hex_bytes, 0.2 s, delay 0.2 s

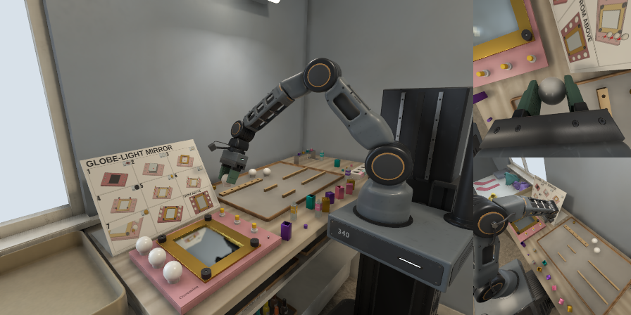R -45 316 890, -34 90 -27, -62 0 79, 42. Base. Camera 450, -1 25 97, 100 3 0

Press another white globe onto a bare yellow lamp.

8A173991E81B80F7EBA84800800800
